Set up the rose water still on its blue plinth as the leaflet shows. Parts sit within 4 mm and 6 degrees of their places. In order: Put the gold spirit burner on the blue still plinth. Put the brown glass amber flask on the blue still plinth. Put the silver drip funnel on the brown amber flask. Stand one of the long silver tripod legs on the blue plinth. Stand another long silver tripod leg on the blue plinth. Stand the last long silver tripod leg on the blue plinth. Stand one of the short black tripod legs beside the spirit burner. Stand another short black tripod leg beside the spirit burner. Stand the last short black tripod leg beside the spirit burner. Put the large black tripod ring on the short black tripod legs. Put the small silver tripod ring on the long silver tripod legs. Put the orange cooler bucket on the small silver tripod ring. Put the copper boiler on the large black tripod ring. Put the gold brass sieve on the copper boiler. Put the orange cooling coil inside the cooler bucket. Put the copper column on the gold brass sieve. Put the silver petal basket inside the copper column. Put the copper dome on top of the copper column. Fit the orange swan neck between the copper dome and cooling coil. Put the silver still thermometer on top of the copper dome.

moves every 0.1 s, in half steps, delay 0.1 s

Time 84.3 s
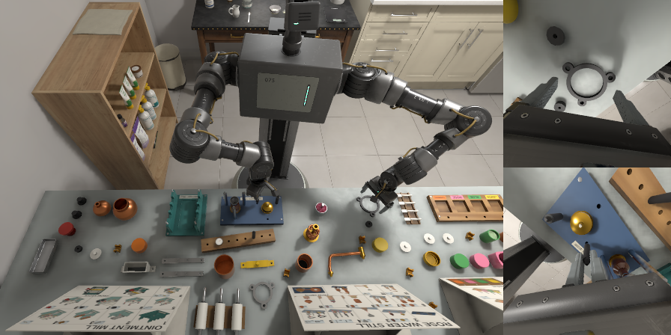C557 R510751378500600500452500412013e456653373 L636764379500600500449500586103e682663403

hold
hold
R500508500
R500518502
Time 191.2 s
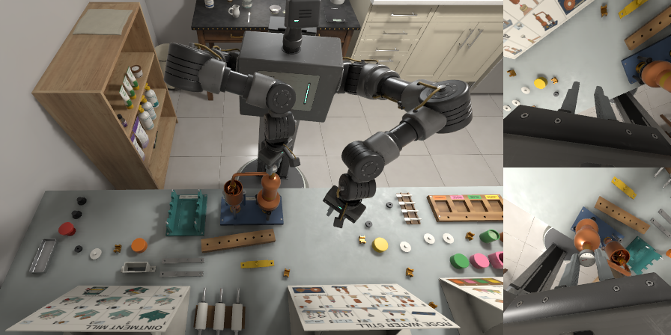C557 R521688372500600499433500426028e463602390 L572707337500600500425500566029e619613370

hold
R500500500
R500496502
R500478502
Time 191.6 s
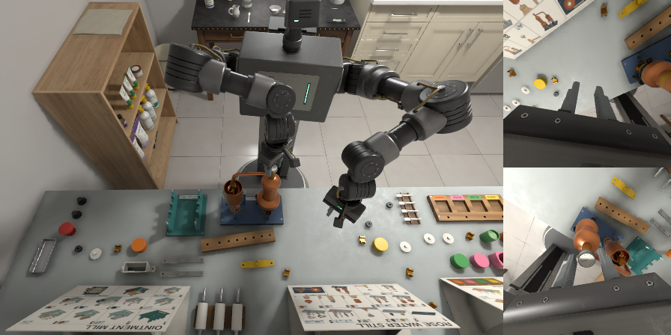C557 R521689372500600499433500426040e463602390 L572707337500600500425500566029e619613370

R496456501500500500508
R477436507
R454430516500500500515e456456543
R428446527e432464546
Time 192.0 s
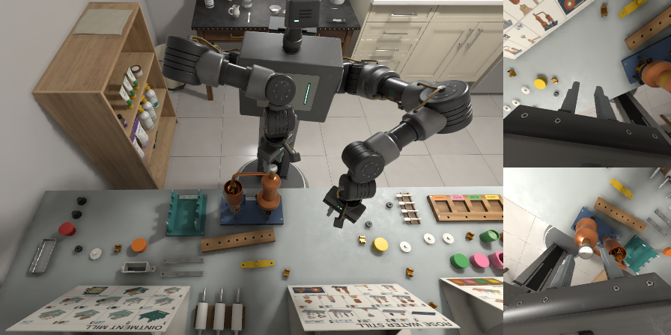C557 R519681372500600499433500426048e461598393 L572707337500600500425500566029e619613370

R411464533500500500514e417470550
R411476533e417480548
R422482526502500500504e430486544
R443486519
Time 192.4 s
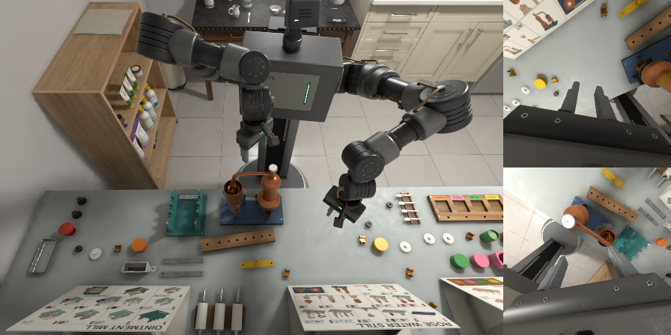C557 R503672378501600499433500426076e445591403 L572707337500600500425500566029e619613370

R464490514
R483496508
hold
R500500500
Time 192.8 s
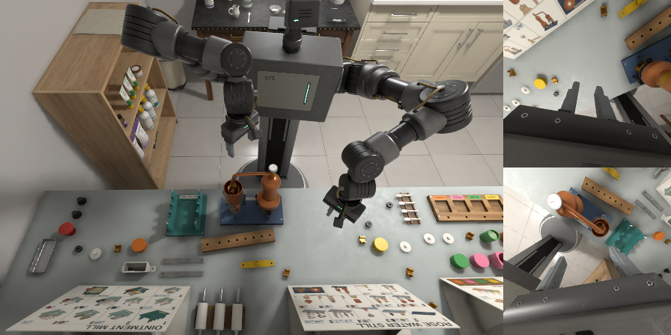C557 R494670381501600500433500426080e437591408 L572707337500600500425500566029e619613370

hold
hold
hold
hold
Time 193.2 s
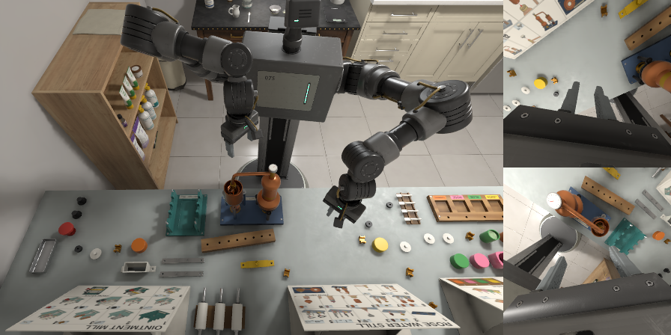C557 R494670381500600500433500426080e437591408 L572707337500600500425500566029e619613370

hold
hold
hold
hold
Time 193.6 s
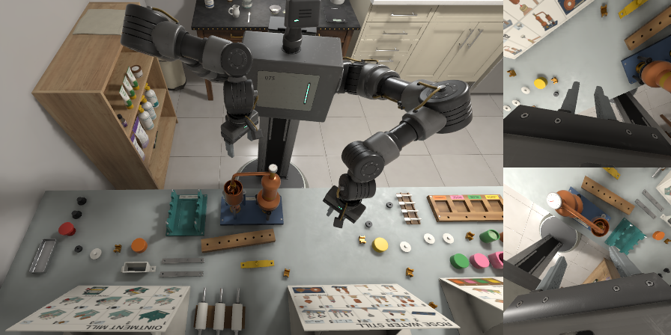C557 R494670381500600500433500426080e437591408 L572707337500600500425500566029e619613370

done
